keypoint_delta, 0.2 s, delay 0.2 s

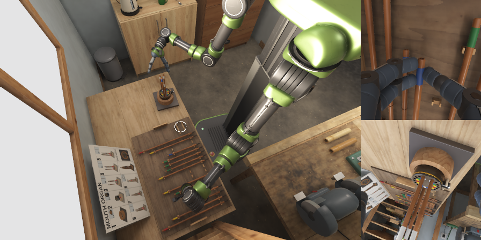R -153 974 870, 1 73 -68, 82 39 43, 126, tips 0 -75 146, 12 74 147, -12 74 147. L 42 1091 55, 6 98 -21, -36 22 91, 4, tips 0 10 145, 12 -11 146, -12 -11 146. Base. Camera 1911, 0 90 45, 100 0 0

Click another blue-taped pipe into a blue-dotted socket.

R500500500t500501500i500500500m500500500 L502434569454491472447491480t500487494i500512495m500511496 B500500500
